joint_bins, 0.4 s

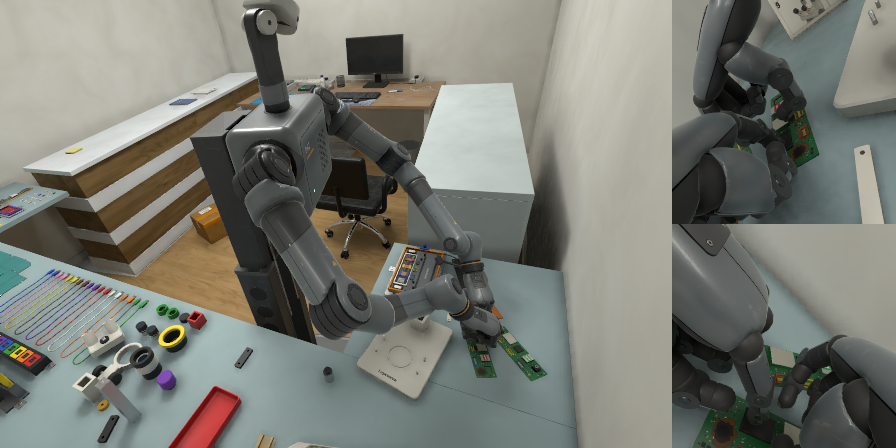R joints 38 44 -84 85 5 -46 94, 554 -149 17, 0 -1 -100, 100 -3 0, 11, tips 17 27 108, 26 65 109, 6 44 75, -13 40 67. L joints 46 19 -75 61 87 -24 -43, 547 -63 3, 5 -14 -99, -29 94 -15, 0, tips 35 -77 94, 30 -110 121, 6 -40 64, -13 -37 59. Torso joints 791. Base. Camera 386 -788 877, -24 78 -58, 97 20 -12

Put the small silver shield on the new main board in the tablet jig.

128 138 130 137 130 128 125 29 128 128 128 128 128 128 128 128 128 128 128 128 130 134 125 142 116 128 147 0 128 128 128 128 128 128 128 128 128 128 128 128 128 128 128 128
